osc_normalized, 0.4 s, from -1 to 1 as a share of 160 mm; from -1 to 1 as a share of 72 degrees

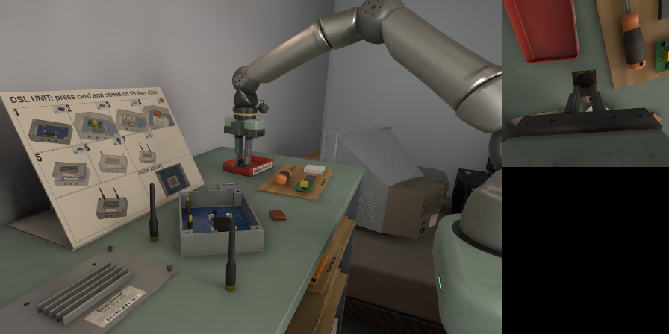R 639 -206 72, 0 0 -100, -99 15 0, 19. Base. Camera 228 651 322, 39 -88 -28, -91 -42 4

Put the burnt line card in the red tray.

[0.117, -0.350, -0.026, 0.000, -0.001, -0.596, 1.00, 0.000, 0.000, 0.000]
